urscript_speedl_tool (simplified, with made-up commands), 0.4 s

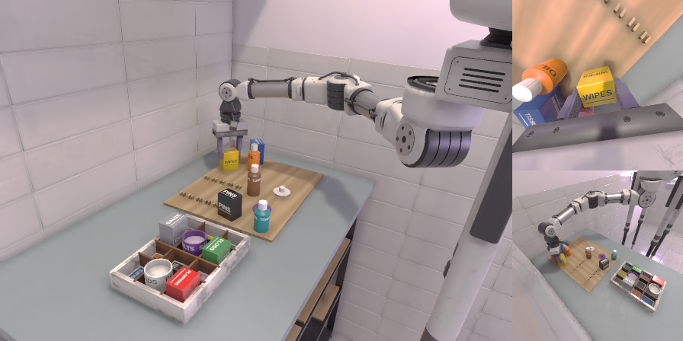R -66 498 1140, 0 100 0, -92 0 -40, 56. Base. Camera 562, 2 44 90, 100 -6 0

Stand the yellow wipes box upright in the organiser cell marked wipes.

speedl(in_tool([0.003, 0.000, -0.037, 0.00, 0.00, 0.02]), a=5)
rq_move(156)
set_base([0.000, 0.000, 0.000])
